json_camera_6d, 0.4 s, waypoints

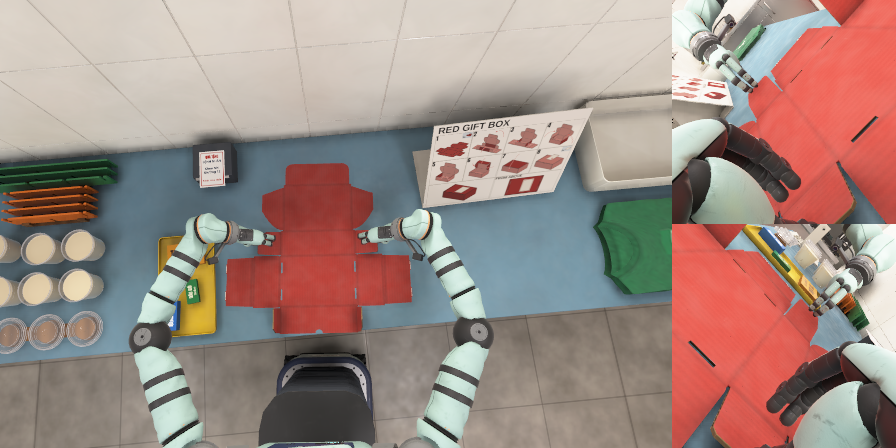R 104 51 1159, -18 21 96, -98 -3 -18, 26, tips 12 18 105, 18 56 106, 3 57 105. L -216 57 1159, 18 21 96, -98 6 17, 25, tips 12 -19 105, 17 -56 105, 3 -57 106. Base. Camera 1990, 0 -21 -98
{"right": {"position": [0.104, 0.051, 1.159], "rotation": [0.010, 0.978, -0.210, -0.984, -0.028, -0.177], "gripper": 0.026, "thumb": [0.012, 0.018, 0.105], "index": [0.018, 0.056, 0.106], "middle": [0.003, 0.057, 0.105]}, "left": {"position": [-0.216, 0.057, 1.159], "rotation": [0.023, 0.977, -0.213, -0.983, 0.061, 0.175], "gripper": 0.025, "thumb": [0.012, -0.019, 0.105], "index": [0.017, -0.056, 0.105], "middle": [0.003, -0.057, 0.106]}, "base": [0.000, 0.000, 0.000]}

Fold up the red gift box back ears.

{"right": {"position": [0.078, 0.046, 1.130], "rotation": [0.012, 0.977, -0.214, -0.949, -0.057, -0.309], "gripper": 0.009, "thumb": [0.014, 0.035, 0.101], "index": [0.018, 0.056, 0.106], "middle": [0.003, 0.057, 0.105]}, "left": {"position": [-0.190, 0.051, 1.130], "rotation": [0.021, 0.977, -0.214, -0.945, 0.089, 0.315], "gripper": 0.009, "thumb": [0.014, -0.036, 0.101], "index": [0.017, -0.056, 0.105], "middle": [0.003, -0.057, 0.106]}, "base": [0.000, 0.000, 0.000]}
